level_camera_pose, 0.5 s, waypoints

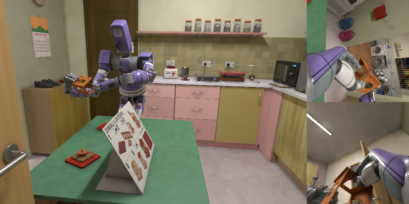R -527 212 1389, 82 0 -58, -28 -87 -40, 0, tips 16 39 124, 21 50 125, 4 50 125, -13 48 121. L -377 222 1334, -82 -5 57, 51 -51 69, 33, tips 15 -23 124, 21 -71 125, 4 -71 125, -12 -71 122. Base. Camera 1303, 1 25 97, 100 -2 0
R368553597582500442472413460000t500500500i500500500m500500500r500500500 L406555583418495557551449569033t500500500i500500500m500500500r500500500 B500500500

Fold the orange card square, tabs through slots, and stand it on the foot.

Rt503526488i498479488m500499499r501497498 L405556583418496557552450570033t500499500m500501500 B520423538
